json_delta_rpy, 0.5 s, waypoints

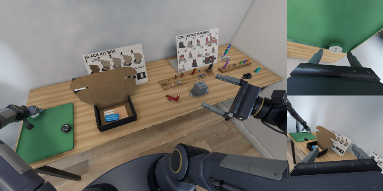R 230 -363 403, 84 53 -12, 53 -75 40, 110. L 675 488 48, 57 15 -81, -25 97 0, 80. Base. Camera 43 -26 746, 58 -22 -78, -36 -93 0

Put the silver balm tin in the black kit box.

{"right": {"position": {"x": -0.6, "y": -0.4, "z": 0.0}, "rotation": {"roll": 0.0, "pitch": -0.1, "yaw": 0.0}}, "left": {"position": {"x": 5.2, "y": 2.4, "z": -22.2}, "rotation": {"roll": -0.1, "pitch": 0.0, "yaw": 0.2}, "grip": 0.36}, "base": {"forward": 0.1, "left": 0.1, "turn_left": 0.0}}
